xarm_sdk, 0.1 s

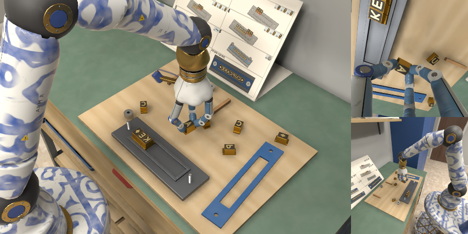R 497 31 96, 2 0 -100, 100 1 2, 17, tips 0 -34 147, 6 4 147, -7 4 146. Base. Camera 103 -476 778, 39 58 -72, 82 -58 -2
arm.set_servo_cartesian([496.9, 31.4, 95.8, 179.1, -0.1, 90.8])
arm.set_gripper_position(102)
arm.move_thumb(0.0, -34.1, 146.6)
arm.move_index(6.0, 4.0, 146.5)
arm.move_middle(-7.3, 3.9, 146.4)
base.move(0.0, 0.0, 0.0)

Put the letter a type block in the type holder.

arm.set_servo_cartesian([436.9, 50.8, 93.2, 180.2, -0.4, 95.4])
arm.set_gripper_position(13)
arm.move_thumb(0.0, -27.9, 144.8)
arm.move_index(2.5, 0.4, 144.1)
arm.move_middle(-3.3, -0.6, 143.9)
base.move(-0.1, 0.0, 0.0)
